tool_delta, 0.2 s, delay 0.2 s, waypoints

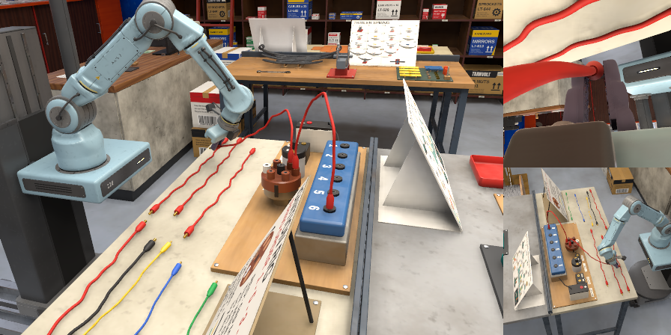R -129 513 1267, -41 87 28, -55 1 -83, 14. Base. Camera 575, -1 43 90, 100 3 0

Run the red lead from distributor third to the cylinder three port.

R507506450502521507486 B500500500
